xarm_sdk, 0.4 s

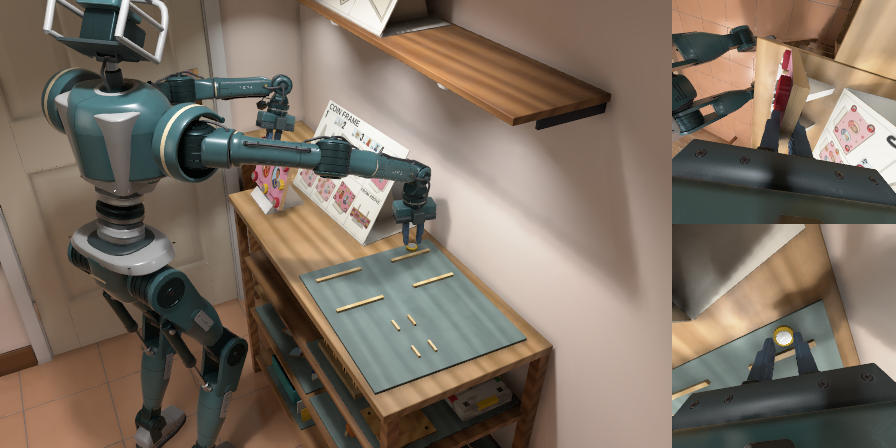R 475 -570 841, 0 0 -100, 73 -68 0, 26. L 502 -41 949, -37 -4 -93, 83 -45 -32, 12. Base. Camera -842 -1269 1879, 67 49 -55, 58 -81 -1
right.set_servo_cartesian([474.8, -569.8, 841.3, -180.0, 0.0, 47.1])
right.set_gripper_position(204)
left.set_servo_cartesian([501.9, -40.7, 948.7, -161.0, 11.5, 65.6])
left.set_gripper_position(95)
base.move(0.0, 0.0, 0.0)

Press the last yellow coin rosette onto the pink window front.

right.set_servo_cartesian([475.3, -568.6, 826.2, -179.9, 0.0, 47.1])
left.set_servo_cartesian([501.6, -40.3, 940.9, -160.9, 11.4, 65.7])
left.set_gripper_position(0)
base.move(-0.1, 0.0, 0.0)
